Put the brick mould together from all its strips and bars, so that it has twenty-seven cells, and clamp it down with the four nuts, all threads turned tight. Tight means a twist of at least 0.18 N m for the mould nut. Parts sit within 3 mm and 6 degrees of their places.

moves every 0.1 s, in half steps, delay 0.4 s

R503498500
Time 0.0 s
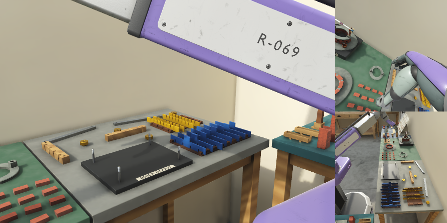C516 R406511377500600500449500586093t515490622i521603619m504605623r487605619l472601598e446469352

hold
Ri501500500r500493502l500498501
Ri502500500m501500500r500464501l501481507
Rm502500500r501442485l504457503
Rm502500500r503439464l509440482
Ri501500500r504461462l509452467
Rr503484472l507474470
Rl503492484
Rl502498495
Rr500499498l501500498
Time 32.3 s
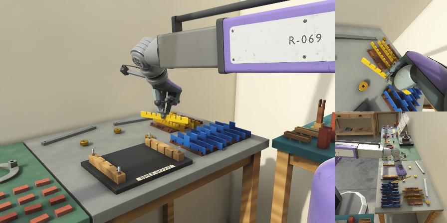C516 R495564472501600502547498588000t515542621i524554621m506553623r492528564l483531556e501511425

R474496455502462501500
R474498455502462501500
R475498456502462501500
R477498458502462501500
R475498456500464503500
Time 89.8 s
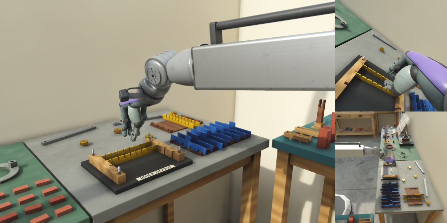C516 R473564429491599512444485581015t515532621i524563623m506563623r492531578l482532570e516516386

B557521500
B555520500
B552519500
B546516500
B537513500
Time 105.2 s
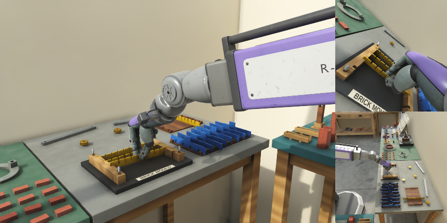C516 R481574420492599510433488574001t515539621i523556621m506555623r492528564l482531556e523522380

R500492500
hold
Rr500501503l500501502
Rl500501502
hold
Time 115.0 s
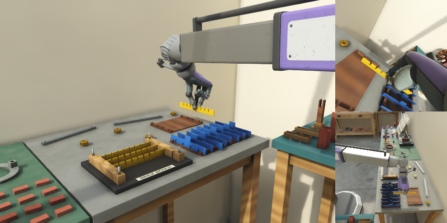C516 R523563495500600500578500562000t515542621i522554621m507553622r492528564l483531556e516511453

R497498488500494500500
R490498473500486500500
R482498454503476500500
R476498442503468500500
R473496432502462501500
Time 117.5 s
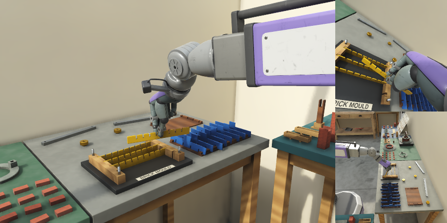C516 R492563427496600505457494590000t514542621i522554621m506553622r492528564l483531556e526512384

R495530486499492502500
R500522497t506538474i495477489
hold
R503502500
Rt506539473i495481490
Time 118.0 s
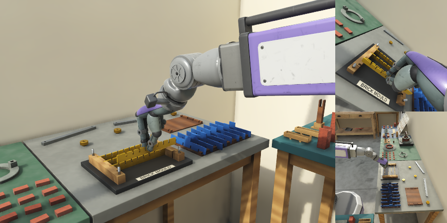C516 R487567414494600504435493576000t514542621i522554621m506553622r492528564l483531556e528515376

hold
hold
R502498501500502500500
R502498501500504500500
R502498501500506500500
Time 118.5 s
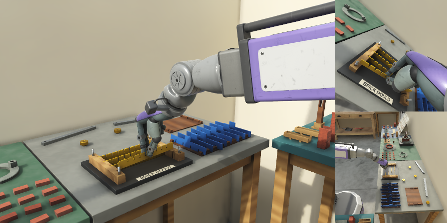C516 R486570414494600503435493576000t514542621i524552620m506554622r492528564l483531556e528517376

R501498498500508500500
R501498498500508500500
R502500501500508500500
R502500501498506499500
R500500500498506499500
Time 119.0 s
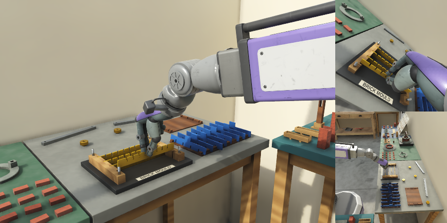C516 R486570414494600504437493578000t514542621i523553620m506554622r492528564l483531556e527517375

Rt507538474i495479490m499479486
R503498500
hold
hold
hold
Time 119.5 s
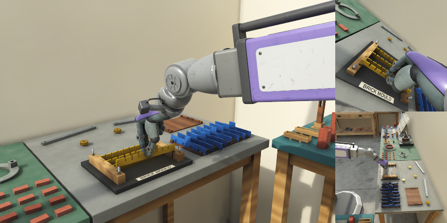C516 R486571414495600503442494582000t514542621i523553620m506554622r492528564l483531556e525517375

R501500498501498498500
R501502498501496498500
R503504500501496498500
R503506500
R503508500
R502510501
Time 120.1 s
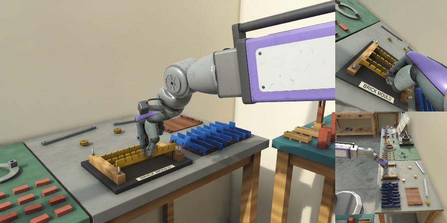C516 R486571414495600503442494581000t514542621i523553621m505554622r492528564l483531556e525517374

R502512501
R503514500
R503514500
R503514500
R503508500
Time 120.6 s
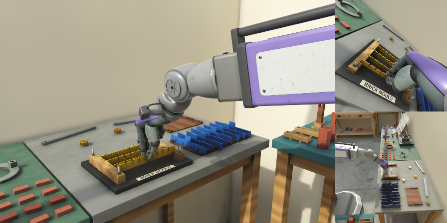C516 R486573414496600504441494580000t514542621i523553621m505554622r492528564l483531556e525519375

R503502500
hold
hold
Rt503521490i497489496m500489494r500500499
Rt499500500i500499500m500499500r500500499
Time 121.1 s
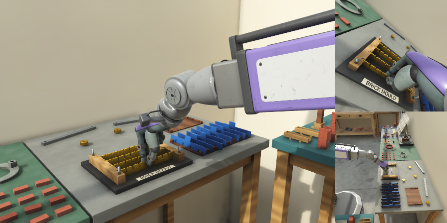C516 R486577414496600504441494580000t514542621i523553621m505554622r492528564l483531556e525522375

Rt500499500i500501500m499501500r499500500
R501496498r499500500
R501486498t500500499i500501500m499501499r500500499
R503472500t500499499r501500500l500500501
R503458500t500495499i500504501m500505499r500500501l500500502
R503450500t501492500i500508502m501508501r500500505l500500507
R503456500t501494501i500507502r499502509l500499508
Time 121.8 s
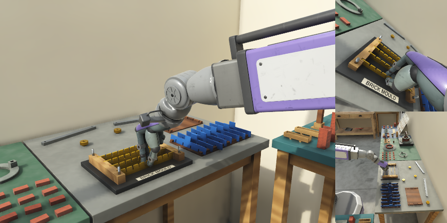C516 R486577414496600504441494580001t514539622i523555621m505556623r492528565l483531556e525522375

R503470500t501497501m501503501l500500506
R502484501m501500500r500501504l500500506
Rm500499500r500501503
Rm500499500r500501503l500500504
R501498498r500501503
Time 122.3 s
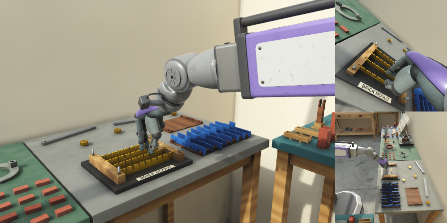C516 R486567414496600504441494580015t514533621i523562623m506563623r492529570l483531561e525514374

Rl500501502
Rl500501502
hold
Rt500496501i500506501m500498498
Rt500483503i499520501m499490493
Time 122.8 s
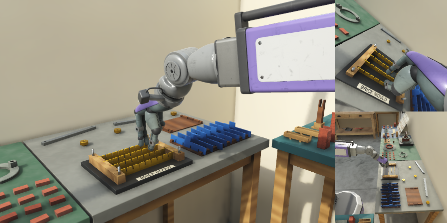C516 R486565414496600504441494580016t515532622i523563623m506563623r492531577l482531568e525513374

Rt500469502i496532498m499480479
Rt500464499i496533495m500481472l500501501
Rt500473497i494522495m501485477
Rm501493487
Rm500496493
Rm500499495
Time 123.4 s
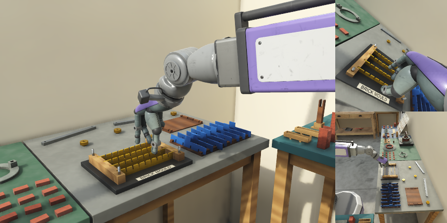C516 R486565414496600504441494580042t515510625i521588623m505547609r492531578l482532569e525513374

R505498504t500502500i499498500m500499496l500500501
R515498514t500506500i499495501
R527498528t500509500i499493502m500500499
R547498548498500499500t500510500i500492502
R562498564498498499500t500511500i500494502
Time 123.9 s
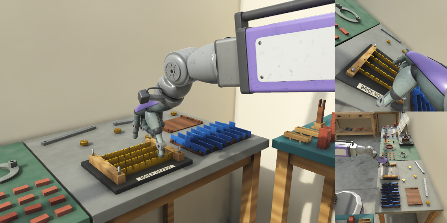C516 R486565414496600504441494580065t515490622i516603619m506537588r492531578l482532570e525513374

R572500574t500511500i500494501
R575500579498498499500t500511500i500494501
R577498581t500508500i500492501
R579498582t500506500i500493501
R579500582501500498500t500504500i500491501
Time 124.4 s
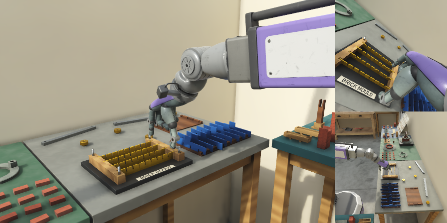C516 R495565423496600503440495580048t515502622i515594621m506536587r492531578l482532570e532513382

R579500582500498497500t500504500i500490501
R577498581t500504500
R577498581t500505500i500496500
R577500578500500497500t500505500
R577500581500498497500t500499500i499497500
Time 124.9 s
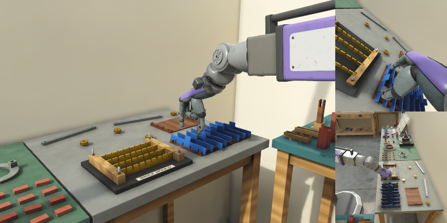C516 R516565446497600502439497579029t515515622i515582623m506536587r492531578l482532570e547513401

R577498581t500499500
R575498579t500502500
R572500574498500499500i500499500
R564502568
R547508548
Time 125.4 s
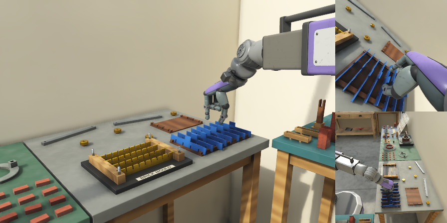C516 R536566467498600501437499578021t515519622i515575623m506536587r492531578l482532570e563513421

R528512526501500498500
R511510508
R505504504
hold
hold
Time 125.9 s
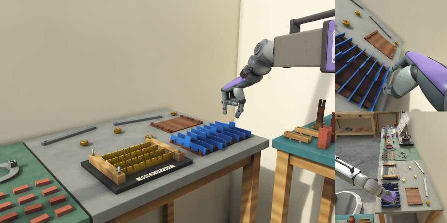C516 R552567484499600499437500578018t515522622i515573623m506536587r492531578l482532570e576514439

hold
hold
hold
R500498497
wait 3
R502514497500498500500t500503500i501491499
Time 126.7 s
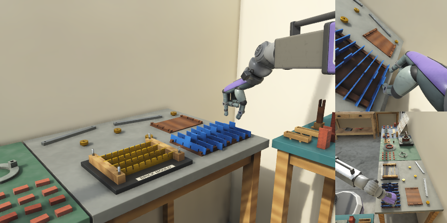C516 R553568485499600500437500578018t515522622i515573623m506536587r492531578l482532570e577515441

R504530495t500507500i501490499
R505534496t500505500
R504526498t500505500i500498500
R501514498t500505500
Rt500504499m500500499r500500499
Rt501506498i501495499m500498496r500499496l501499497
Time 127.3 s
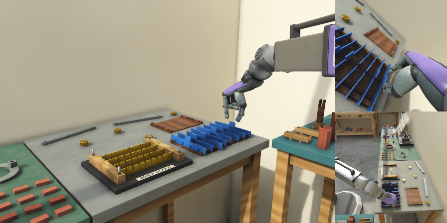C516 R553571484499600500437500577012t515525622i516566623m506536587r492531578l482532570e577518440

Ri501494499l502499496
Rt500508498i501491498m501498496r500499496
Rm501498496r500499496l502499496
Rm500498496r500499496l501499496
Rt501508498i501493499m500499496r500499496l501499496
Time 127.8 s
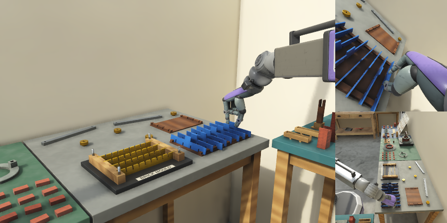C516 R553575484499600500437500577006t515530622i516566623m506536586r492531578l482532570e577521440

R501496498t501510497i501490498m500499496r500499496
R501482498t501513496i502486497m500499496r500499496l501500498
R501464498m500499496r500499496l501500498
R501444498t501514496i502486497m500499496r500499496
R501434498t502514496m500500496r500499496l500501498
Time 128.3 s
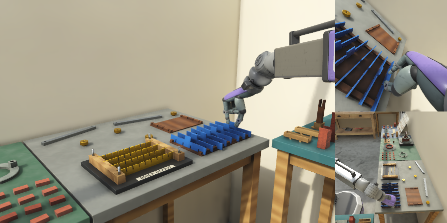C516 R553575484499600500437500577004t515530622i516565622m507533579r492529572l483530563e577521440

R501442498
R500458500t502513496i502490498m500500497l500501499
R500478500t501511497i501493499r499501498l500501499
Rt501508497i501496499m500500499
R501496498t501507498i500497499m500501502l501500502
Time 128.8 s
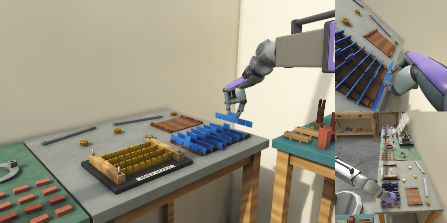C516 R553567484500600500437500577003t515529622i516563622m507532574r492528568l484530560e577512440

Rm500501504r500501501l501500504
Rt501510497i501492498
Rt502514496i502487497m500500501r500501499l501500501
R500498497i502486497m500500498r500500497l501500499
R488498489m500500497r500500496
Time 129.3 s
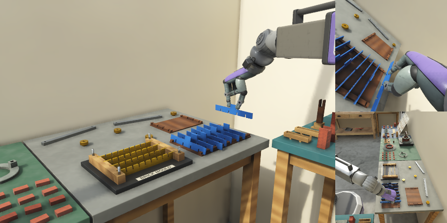C516 R553560484499600500437500577004t515529622i516564622m507532571r492528565l483531557e577508440

R471498476m500500497l500500499
R450498457i501488497l500500499
R432498441t501512496i501491498m500500498
R422498434t501510497i501493499
R418498433
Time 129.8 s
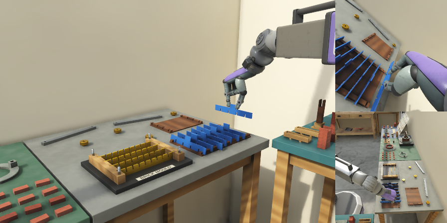C516 R553560484499600500437500577003t515530622i516564622m507533573r492529566l483531558e577508440

R413498429t501512496i502488497
R414498428499500502500t501513496i502487497
R416498429
R416498429t501514496i502487497r499500498
R416498432499500502500i502486497
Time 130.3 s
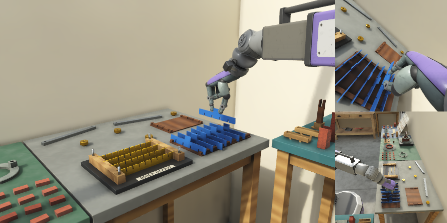C516 R535560469500600500437500577004t515530622i516564622m507533570r492529564l483531557e562508426

R415498431
R416498432
R419500431t501513496i501490498r500500499
R427510437499500502500t501510497i500493499
R440524450t501508498i500495499m500500501l501500501
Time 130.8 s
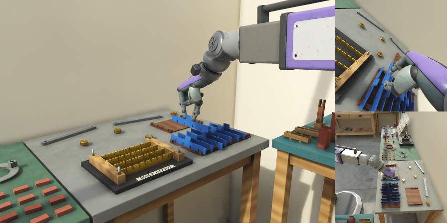C516 R512560451499600500437500578003t515530622i516564623m507533570r492529564l483531557e544507410

R466532472t501506498i500497499m500500503r500501501l501500503
R490530490m500500505r500501503l501500505
R503518500m500500505r499501503l501500505
R503508500t501510497i501492498
Rt501514496i502487497m500500499r500500498l501500500
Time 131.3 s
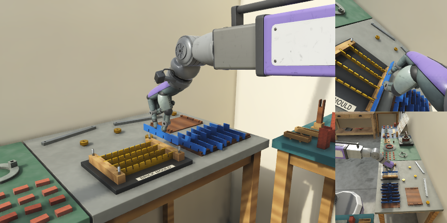C516 R493561436499600499437500578004t515529622i516563622m507533570r492529564l483531557e528509396

Rt501514496i502486497m500500497r500500496l501500498
Rm500500496
Rm500500496r500499496l501500498
Ri502489498
R503498500t501512496i501492498
